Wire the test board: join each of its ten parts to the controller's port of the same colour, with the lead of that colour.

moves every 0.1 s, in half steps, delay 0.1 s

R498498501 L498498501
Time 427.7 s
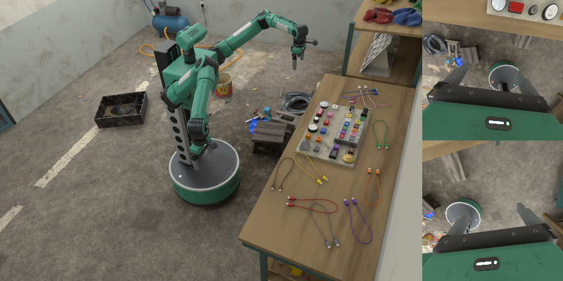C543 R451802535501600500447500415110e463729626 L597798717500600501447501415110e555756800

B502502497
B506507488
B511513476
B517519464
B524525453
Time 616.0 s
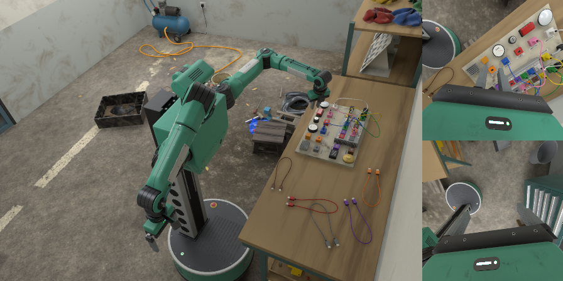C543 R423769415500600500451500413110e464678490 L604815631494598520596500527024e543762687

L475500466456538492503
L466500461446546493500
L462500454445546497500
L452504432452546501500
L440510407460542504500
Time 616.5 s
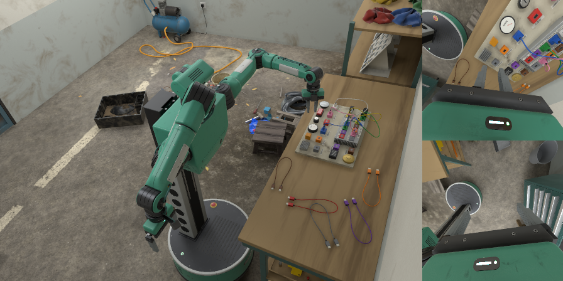C543 R423769415500600500451500413110e464678490 L597815621498598482600501492027e532765695

L430516390475534503500
L424516383488524503500
L422516382496518502500
L424518383498516501500e562488453
L424520383500516500500e570482442
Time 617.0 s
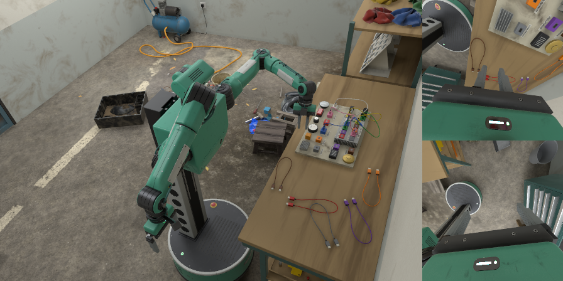C543 R424769415500600500451500413110e464678490 L578820592489594468594500467027e537765692

L424518383500514500503e579484429
L424518383500514500500e581486419
L423518381498516501500e584486402
L424518383498516501500e583490390
L425522385496516502500e576496382
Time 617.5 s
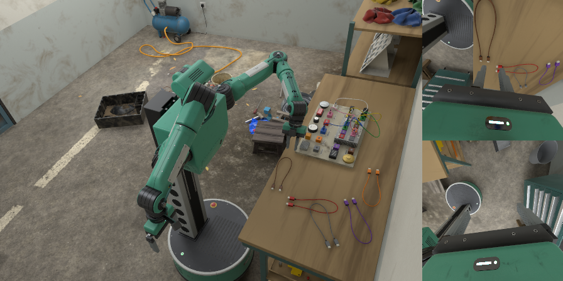C543 R424769415500600500451500413110e464678490 L559826561484594470589501454030e557761672

L431542393489516505500
L438566408479516512500
L458594440466514521500
L479612470458512529500
L495612494457508530500e477594526
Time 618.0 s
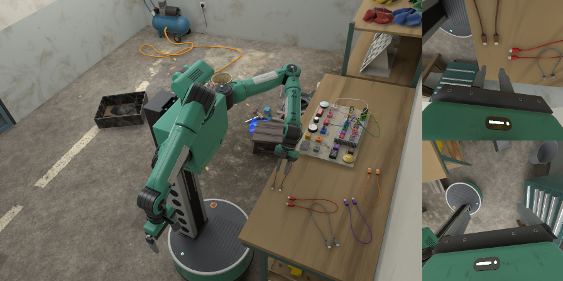C543 R424769414500600500451500413110e464677490 L544843538468585458581501441030e571769650

L502598504461506525500
L504578505470504521500
L504556503478504515500
L501530502488502508500
L498510501
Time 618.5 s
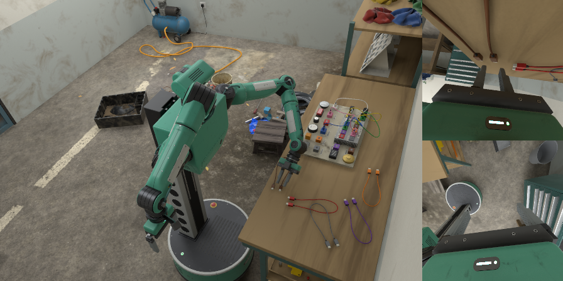C543 R424769415500600500451500413110e464678490 L543864538450562440577501436030e565790656

hold
hold
L498510501
L499520503
L499520503
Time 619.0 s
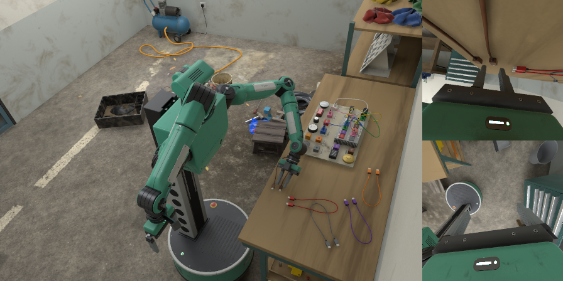C543 R424769415500600500451500413110e464678490 L543866538450562439577500437030e564792656

L500514500
L500508500
hold
L498498501
L498498501500500500485
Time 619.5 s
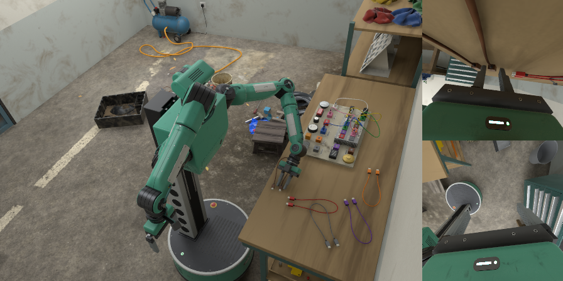C543 R424769415500600500451500413110e464678490 L544869539450562439577501437030e564794655

hold
hold
L497498499
hold
L497502499
L498504501
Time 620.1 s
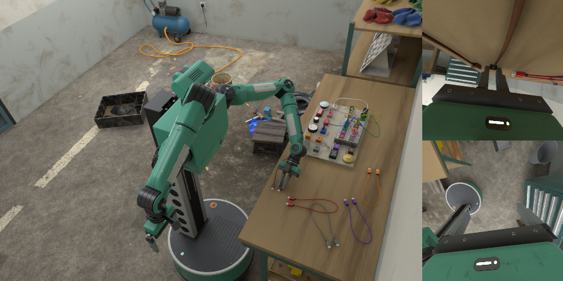C543 R424769415500600500451500413110e464678490 L544869539450562439577501437016e564794655

L498508501
L498510501
hold
hold
L498502501502500499492
L498502501502500499492
